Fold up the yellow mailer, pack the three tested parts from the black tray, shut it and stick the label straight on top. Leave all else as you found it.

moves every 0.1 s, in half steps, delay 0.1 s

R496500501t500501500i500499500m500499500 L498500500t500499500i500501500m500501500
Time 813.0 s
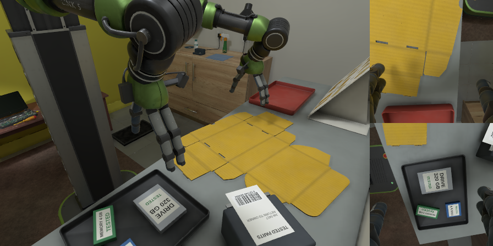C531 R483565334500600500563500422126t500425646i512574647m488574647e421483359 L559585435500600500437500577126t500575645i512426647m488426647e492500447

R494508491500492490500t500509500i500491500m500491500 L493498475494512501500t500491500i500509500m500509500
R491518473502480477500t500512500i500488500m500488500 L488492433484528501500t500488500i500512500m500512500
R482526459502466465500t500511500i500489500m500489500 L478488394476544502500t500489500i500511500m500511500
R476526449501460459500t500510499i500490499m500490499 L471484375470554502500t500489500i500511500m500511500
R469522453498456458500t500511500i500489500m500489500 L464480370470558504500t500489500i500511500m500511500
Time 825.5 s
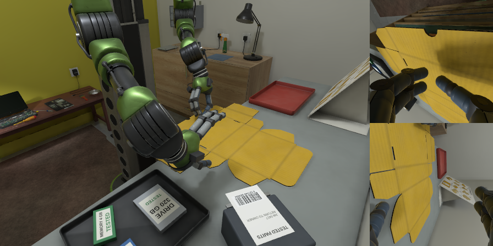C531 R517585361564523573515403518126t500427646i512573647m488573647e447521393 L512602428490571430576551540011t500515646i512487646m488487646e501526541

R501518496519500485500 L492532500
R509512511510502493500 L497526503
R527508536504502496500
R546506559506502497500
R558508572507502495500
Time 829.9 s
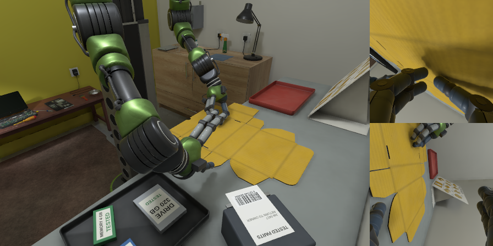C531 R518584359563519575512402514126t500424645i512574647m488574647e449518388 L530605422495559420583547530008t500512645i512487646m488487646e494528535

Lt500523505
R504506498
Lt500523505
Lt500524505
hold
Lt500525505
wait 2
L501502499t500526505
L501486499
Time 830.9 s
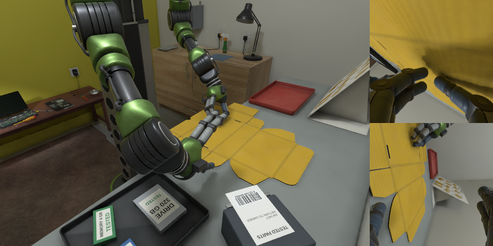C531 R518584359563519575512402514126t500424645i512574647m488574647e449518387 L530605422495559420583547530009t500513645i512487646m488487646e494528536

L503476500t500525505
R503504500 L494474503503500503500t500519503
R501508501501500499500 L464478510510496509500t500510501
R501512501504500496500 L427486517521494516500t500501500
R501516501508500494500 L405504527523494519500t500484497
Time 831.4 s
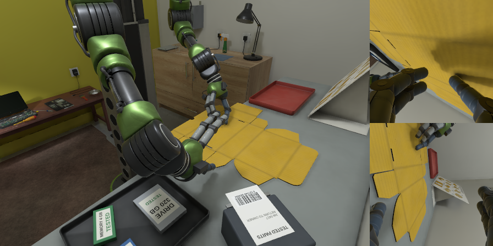C531 R519585359563518575512402514126t500424645i512574647m488574647e450517386 L528600422495562422581548533032t500536650i512487646m488487646e496527538

R501518501510500493500 L405522532521496516500t500480496
L432532527t500483496
L463532517507500507500t500491498
L488530508t500496499
L496526504
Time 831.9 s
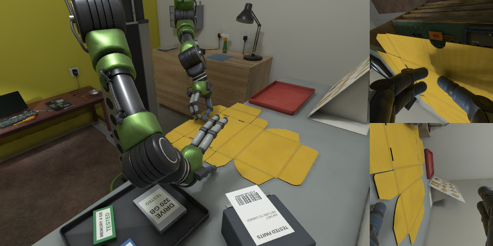C531 R519587359564512576508401509126t500424645i512574647m488574647e453512380 L514604427491570429576551540011t500515646i512487646m488487646e501527540

L497520503
hold
hold
hold
hold
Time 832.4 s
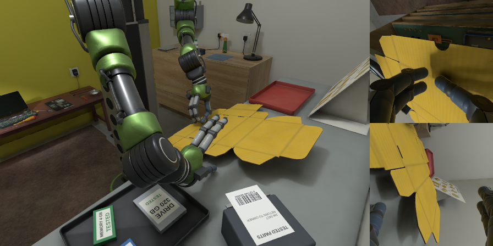C531 R519587359564512576508401509126t500424645i512574647m488574647e453512380 L513607427490570429576551540009t500513645i512487646m488487646e500527539

Lt500502501
hold
R497500503
hold
Lt500502501
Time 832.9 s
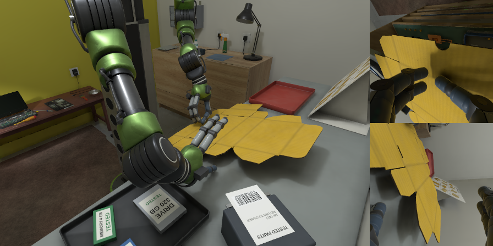C531 R519587359564512576508401509126t500424645i512574647m488574647e453512380 L513607427490570429576551540010t500514645i512487646m488487646e500527539

hold
hold
R514504521504504496500
R529506540510506493500 Lt500503501
R544508559
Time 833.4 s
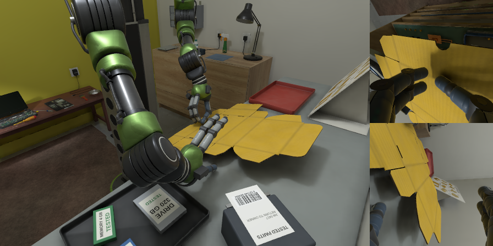C531 R520587360565511576507401508126t500424645i512574647m488574647e452513381 L513607427490570429576551540010t500514645i512487646m488487646e500527539

R551506566507502495500
R555504570503502497500
R552504567503500497500
R537502548 L500492500
R520502526 L500480500
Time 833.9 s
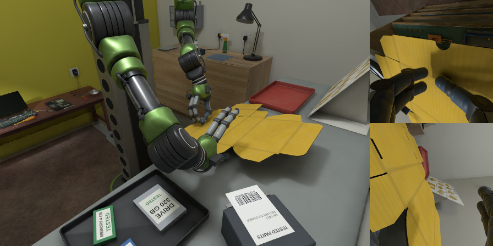C531 R530588373566506575504400504126t500424645i512574647m488574647e454517389 L513607427490570429576551540010t500514646i512487646m488487646e500527539

L500462500t500501500
R500502503 L506454503499500499500t500499499
L537460504488502492500
Rt500501501 L574476505481504485500
L604496505477504481500t500499500
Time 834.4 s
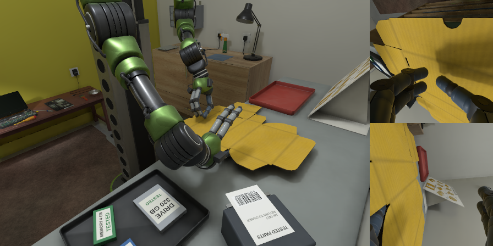C531 R532588375566505575504400504126t500424645i512574647m488574647e455518391 L518599427492567426578550537011t500515645i512487646m488487646e498526543

L609510508479504481500
L581526506485502486500
L545538504
Rt500501500 L517544502
L503542503
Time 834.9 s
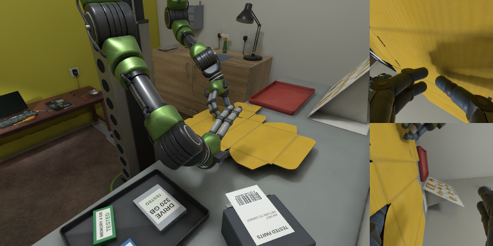C531 R532588375566505575504400504126t500425646i512574647m488574647e455518391 L533603427495560420582547531010t500514645i512487646m488487646e491526539

L500528503
Lt500503501
Lt500506502
L494514503t500507503
Rt500504502 L494514503t500509504
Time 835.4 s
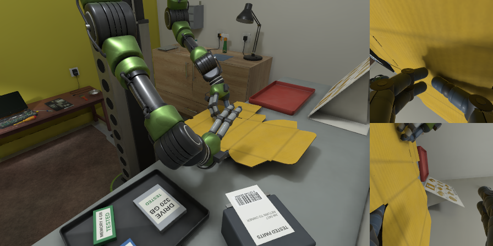C531 R532588375566505575504400504126t500423645i512574647m488574647e455518391 L534605427496559420583547531005t500509643i512487646m488487646e491527538

Lt500510504
Lt500511504
Rt500505502 Lt500512505
R500498503500502500500 L494514500t500513505
R499494507500504500500t500505502 L494514495t500514505
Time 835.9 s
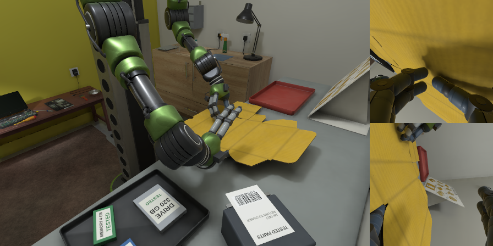C531 R532588375566505575504400504126t500424645i512574647m488574647e455518391 L534605427496559420583547531006t500510644i512487646m488487646e491527538

R496490510500506500500t500505502 L492516488503498503500t500515505
R496486513500506500500 L491516483t500516505
R491480513504506496500t500506502 L491518478501498501500
R483472509512504490500 L491518478t500517506
R473466508522502482500t500507503 L492520479t500518506
